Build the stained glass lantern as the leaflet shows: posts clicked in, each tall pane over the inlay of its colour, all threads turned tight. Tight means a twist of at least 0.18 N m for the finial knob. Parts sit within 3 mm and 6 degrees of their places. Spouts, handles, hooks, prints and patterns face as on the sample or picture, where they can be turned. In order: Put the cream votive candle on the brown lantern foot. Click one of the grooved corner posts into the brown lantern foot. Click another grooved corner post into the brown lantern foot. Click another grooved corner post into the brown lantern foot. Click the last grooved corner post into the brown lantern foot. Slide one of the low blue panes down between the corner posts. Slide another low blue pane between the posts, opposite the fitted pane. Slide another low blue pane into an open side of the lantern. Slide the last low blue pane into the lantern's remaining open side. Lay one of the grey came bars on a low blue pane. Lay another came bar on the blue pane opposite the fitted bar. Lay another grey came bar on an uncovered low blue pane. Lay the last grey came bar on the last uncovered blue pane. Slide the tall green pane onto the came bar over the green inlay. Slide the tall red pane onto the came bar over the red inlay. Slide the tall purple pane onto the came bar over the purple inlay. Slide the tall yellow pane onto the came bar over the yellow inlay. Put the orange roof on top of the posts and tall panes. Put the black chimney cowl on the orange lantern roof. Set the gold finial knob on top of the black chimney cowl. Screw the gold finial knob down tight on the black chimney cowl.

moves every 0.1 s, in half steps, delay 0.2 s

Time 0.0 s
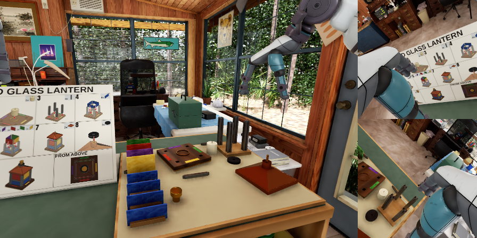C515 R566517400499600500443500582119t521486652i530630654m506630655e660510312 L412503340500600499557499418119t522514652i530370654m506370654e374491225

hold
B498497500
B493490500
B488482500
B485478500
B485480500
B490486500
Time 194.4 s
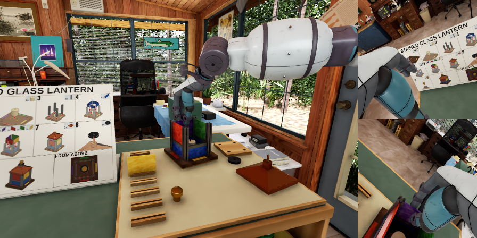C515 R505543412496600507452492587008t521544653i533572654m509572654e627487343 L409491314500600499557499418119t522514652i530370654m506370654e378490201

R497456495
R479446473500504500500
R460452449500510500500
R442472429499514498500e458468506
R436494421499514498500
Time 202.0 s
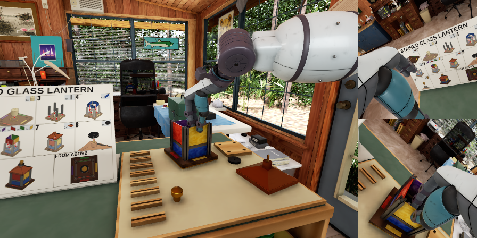C515 R515543392503599512449491586000t521548653i533567654m509566654e640489337 L409491314500600499557499418119t522514652i530370654m506370654e378490201

R500500500i500501500m500501500
Rt500497500i500503500m500503500
Rt500496500i500504500m500504500
hold
Rt500499500m500503500
hold
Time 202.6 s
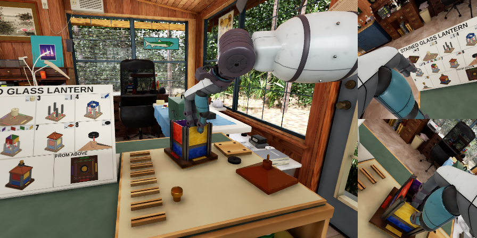C515 R515543392503599512449491586006t521544653i533571655m510570655e640489337 L409491314500600499557499418119t522514652i530370654m506370654e378490201

hold
R500478500t500498500i500503500m500503500
R505456497t500494500i501506500m500506500
R530448484498494501500t500491500i501509500m500509500
R559458471496490502500t500489500i500510500m500510500
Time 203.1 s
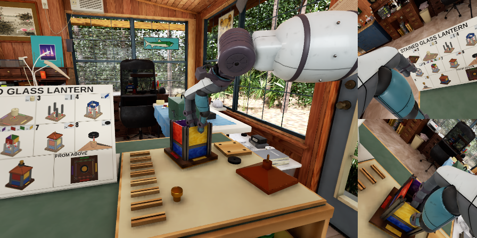C515 R515542392503599512449491586010t521543653i533573655m510573655e640489336 L409491315500600499557499418119t522514652i530370654m506370654e378490201

R582478462495488503500
R592500456495486503500
R596512454495486503500
R595516453494488501500
R593518454494488501500
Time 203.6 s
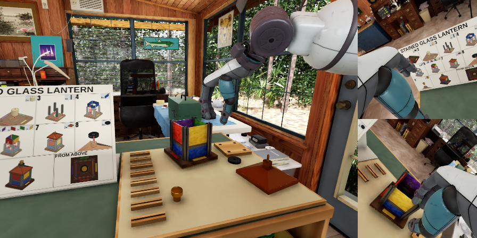C515 R531533384500600509442492581034t521531653i533585655m510585654e656497326 L409491314500600499557499418119t522514652i530370654m506370654e378490201

R591524455494486501500
R584536458494486501500
R572548465494488501500
R547550478496492500500e530554450
R523546488497494499500e519526467
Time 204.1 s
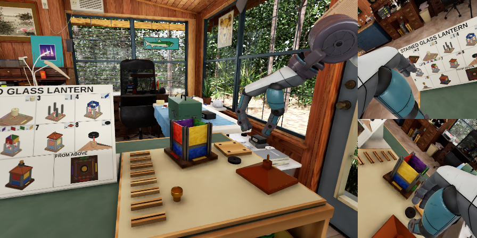C515 R555539371496600506433493574034t521530653i533585655m510585655e676523308 L409491314500600499557499418119t522514652i530370654m506370654e378490201

R507528496e505510488
hold
hold
hold
R502518499
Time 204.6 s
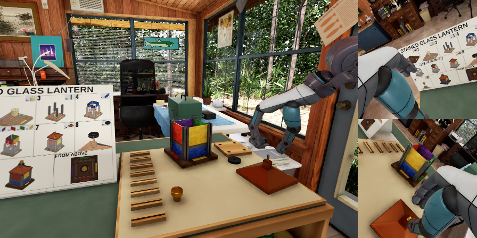C515 R562548367496600504429494570034t521530653i533585655m510585655e680532300 L409491314500600499557499418119t522514652i530370654m506370654e378490201

R502536499t500504500i500498500m499498500
R500548500t500507500i500495500m499495500
R500550500m500495500
R500540500t500505500i500495500m500495500
R500528500500498500500t500505500i500495500m500495500
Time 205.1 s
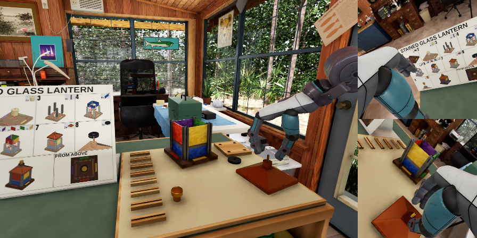C515 R562555367496600503429495570030t521533653i533583655m509583655e681533299 L409491314500600499557499418119t522514652i530370654m506370654e378490201

R500514500t500499500i500495500m500495500
Rt500499500i500495500m500495500
Ri501500500m500495500
Rt501511497i500496498m500497498
Rt502521494i499492497m499494496
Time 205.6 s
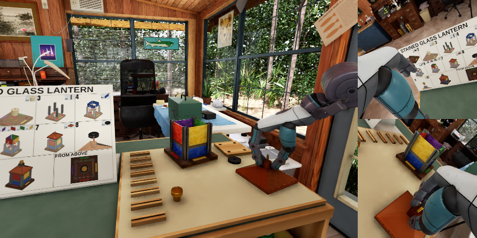C515 R562561367496600503429495570019t521537654i533576655m509576655e682535297 L409491314500600499557499418119t522514652i530370654m506370654e378490201

Rt502525493i498490497m499492496
Rt501517495i498492498m500493497
hold
R500496500m500493497
R500478500
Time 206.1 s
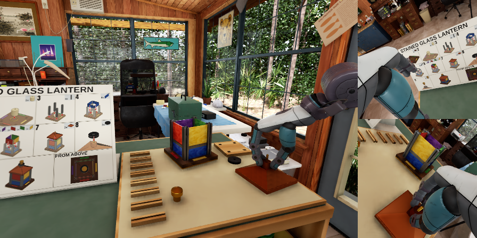C515 R562561367496600503429495570013t521541653i534576654m508574654e682535297 L409491314500600499557499418119t522514652i530370654m506370654e378490201

R498454501
R496426505
R489406508t501517495i498490497
R478402514499498498500t502519493i498489496m500492496
R466404522t502522493i498488496m500490496
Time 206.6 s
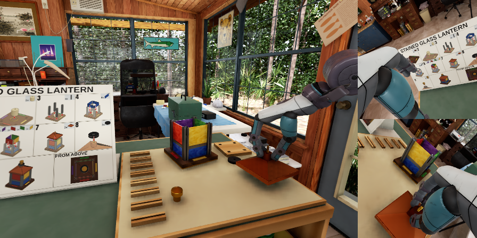C515 R562552368496600503429495570014t521541653i534576655m509574654e680533300 L409491314500600499557499418119t522514652i530370654m506370654e378490201

R452416529500498500500t502523492i498487496
R439428539
R427448547500498500500
R420466551e439422557
R415482553e437434553
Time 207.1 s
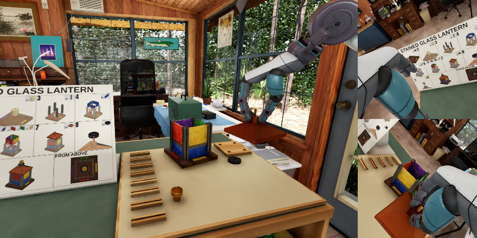C515 R553530373496600503428495569013t521541653i534575655m509574654e671514314 L409491314500600499557499418119t522514652i530370654m506370654e378490201

R414494556501498502500e433436549
R414500556e429442546
R414500556503498501500
R416502555
R422504550
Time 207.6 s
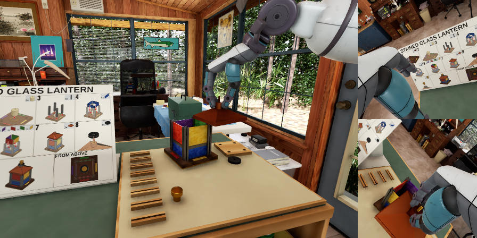C515 R528523390496600502426496568013t521541653i534575655m509574654e653494328 L409491315500600499557499418119t522514652i530370654m506370654e378490201

R441514538
R462522527
R485516515
R497506504501498502500
hold
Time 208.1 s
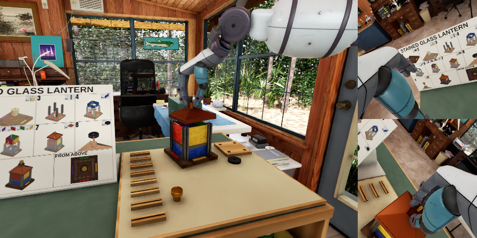C515 R511525401497600502426496567013t521541653i534575655m509574654e636484337 L409491315500600499557499418119t522514652i530370654m506370654e378490201

hold
R502502499501500502500
R504506498500500504500
R504508498
R504508498
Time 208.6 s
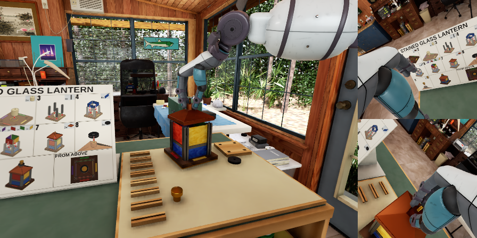C515 R510526402496600502425495566013t521541653i534575655m509574654e636485337 L409491314500600499557499418119t522514652i530370654m506370654e378490201

R502508499
R500510500
R500510500
R500510500
R500506500
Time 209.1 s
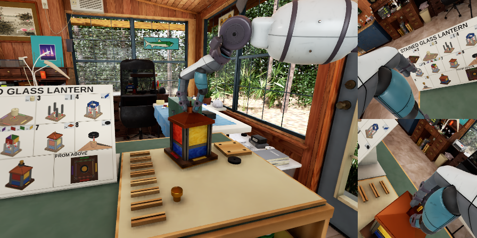C515 R510529402494600502425494566013t521541653i534575655m509574654e637487337 L409491314500600499557499418119t522514652i530370654m506370654e378490201

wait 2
R500502500t501512497i499493498m500495498
Rt501500500i500499500m500499500
Rt500499500i500501500m500501500
hold
Rt500500499i499501500m500501500
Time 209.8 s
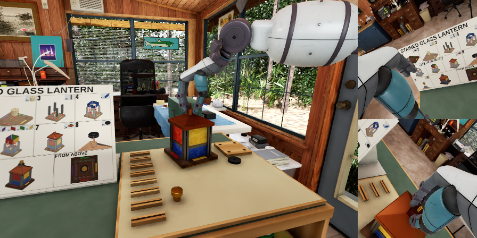C515 R510530402494600502426494566014t521540653i534575655m509575654e638487337 L409491314500600499557499418119t522514652i530370654m506370654e378490201

Ri500501500m500502500
Rt500496500i500505500m500506500
Rt500491500i500509499m500510500
Rm500508500
Rt500496500i500504500m500504500
hold
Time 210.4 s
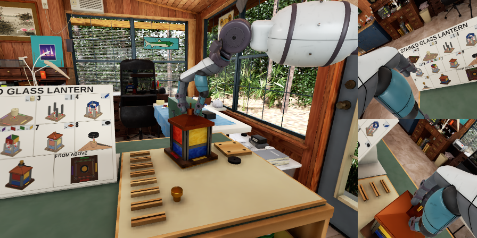C515 R510531402494600502426494566029t521533653i534583654m509583654e638487337 L409491314500600499557499418119t522514652i530370654m506370654e378490201

Ri500499500
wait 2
R500492500
R500482500
R500472500
R500464500e496498502
R500462500e496492500
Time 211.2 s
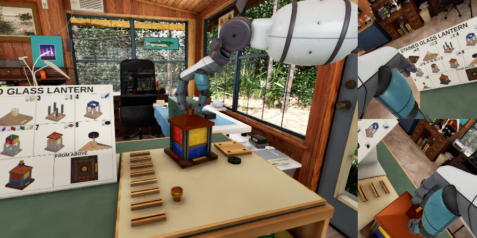C515 R510529402494600502426494566033t521531653i534585654m509585654e637486337 L409491314500600499557499418119t522514652i530370654m506370654e378490201

R500472500e497492499
R500482500e497494499
hold
hold
hold
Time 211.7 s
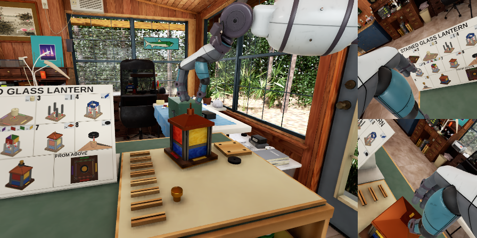C515 R510521402494600502426494566033t521531653i534585654m509585654e637485337 L409491314500600499557499418119t522514652i530370654m506370654e378490201

Rt500499501i500502501m500499500
Rt500489502i498513503m499490495
Rt500474503i494529503m498474473
Rt500463500i490537499m499473455
Rt500466497i492531496m500484451
Rt500479496i493517495m501494466
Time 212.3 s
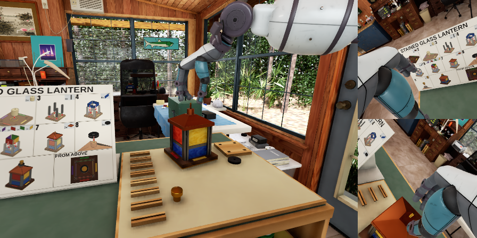C515 R510521402494600502426494566045t521521655i532599658m508573646e636485337 L409491314500600499557499418119t522514652i530370654m506370654e378490201

Rm501499485
Rm501498493
Rm500499497
hold
hold
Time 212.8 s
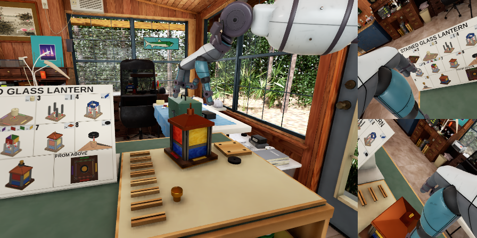C515 R510521402494600502426494566085t521487652i522629653m508555595e636485337 L409491314500600499557499418119t522514652i530370654m506370654e378490201

R505486497500494500500i499493502
R514472497500488500500t500503501i499490502
R530470493500480500500t500507501i500487501
R545480490499476498500t500510501i500488500
R555492489499472498500t500511501i500490500
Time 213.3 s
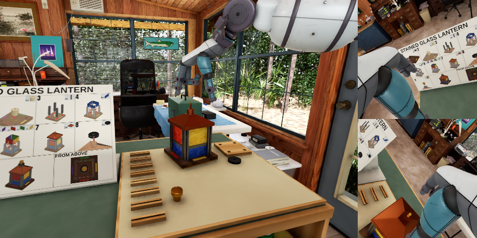C515 R512517401494600502421494562080t521488652i521621655m508554593e637484336 L409491314500600499557499418119t522514652i530370654m506370654e378490201

R559500487497470499500t500510500i500490500
R561504486497470499500t500511500i500489496
R558508486499472498500t500511500i501489490
R556516486499472498500t500509499i502490485
R554522487499470498500t501509494
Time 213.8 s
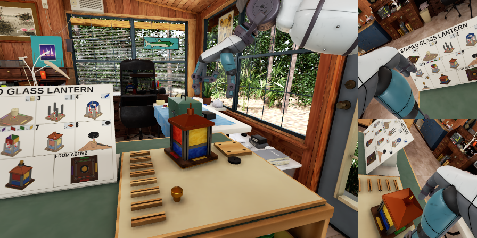C515 R528516397494600501408494538053t521505653i521603652m508554593e647491332 L409491315500600499557499418119t522514652i530370654m506370654e378490201

R551532489499470498500t502510486i502497492
R545540490499470498500t502511482i501497495
R536548490498470496500t501509492i501496496
R528552492498472496500t499508503i501491496m500500497
R522558495499472498500t500499500i500500499m501500500
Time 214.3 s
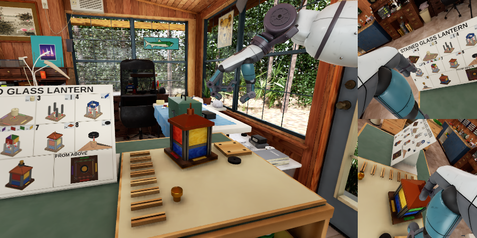C515 R541524394495600500401495511032t524521638i524593636m508554593e654499328 L409491314500600499557499418119t522514652i530370654m506370654e378490201

R517558498499470498500t500500498i500499500
R512560498499470498500t501498493i499505501m500500502
R505558497501472497500e493514508
R504556498501480497500t501500496
R502550499499486498500t500500498
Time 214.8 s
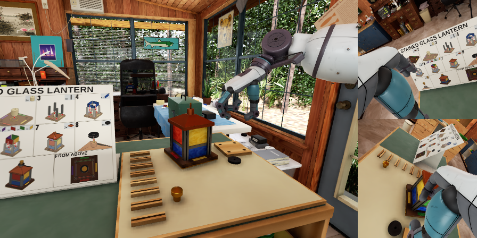C515 R546539392497600499401497484028t524524636i525591635m509554593e655503329 L409491314500600499557499418119t522514652i530370654m506370654e378490201

R500546500500492500500
R500544500
R500542500
R500542500
R500544500
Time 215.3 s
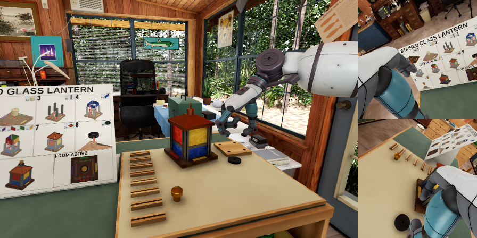C515 R546553392498600499403498475029t524524634i524592635m508554593e654506330 L409491314500600499557499418119t522514652i530370654m506370654e378490201

R500542500
R500536500
R500530500
R502520499
hold
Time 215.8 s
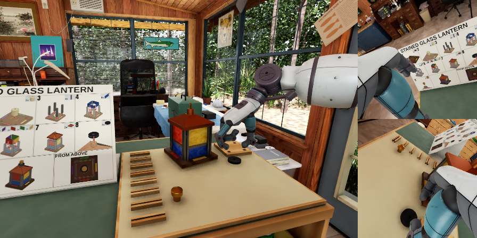C515 R546563392498600499403498475029t524524634i524593635m508554593e654508330 L409491314500600499557499418119t522514652i530370654m506370654e378490201

hold
hold
R500512500
R500526500
R500536500
R500536500
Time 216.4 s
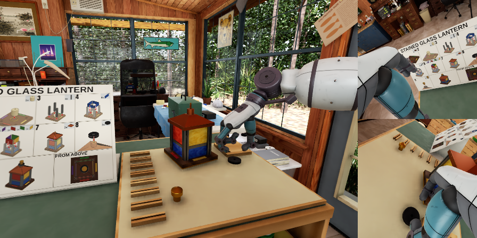C515 R546566392498600499403498475029t524524634i524593635m508554593e655508330 L409491314500600499557499418119t522514652i530370654m506370654e378490201

R500532500
R500522500
R500512500
hold
Rt500501500i500498500
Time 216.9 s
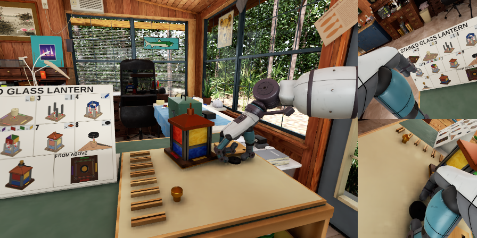C515 R546574392498600499403498475029t524524634i524593635m508554593e654510330 L409491314500600499557499418119t522514652i530370654m506370654e378490201

Rt500504500i501495500
hold
Rt500505500i500495500
R500502500t500504500i500495500
Rt500504500
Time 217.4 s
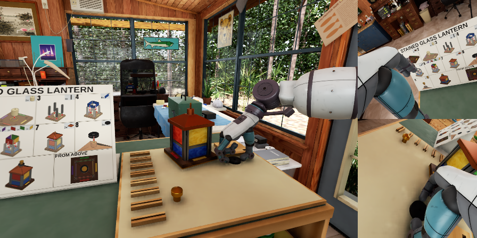C515 R546575392498600499403498475025t524526633i525589635m508554593e654510330 L409491314500600499557499418119t522514652i530370654m506370654e378490201

Rt500501500i500499500
Rt501505498i501495498m500500498
Rt501512496i502488495m500499496
Rt502517494i503483493
Rm500500496
Rt502518494i503482493m500500496
